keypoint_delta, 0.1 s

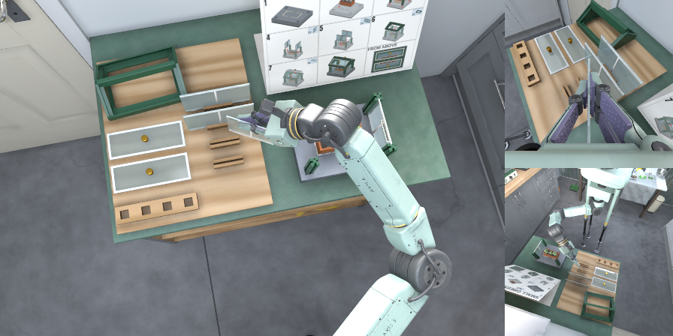R -7 860 295, -69 69 23, 32 1 95, 2. Base. Camera 1035, 1 98 22, 100 -1 0

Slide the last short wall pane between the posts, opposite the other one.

R516485487511501531513501520
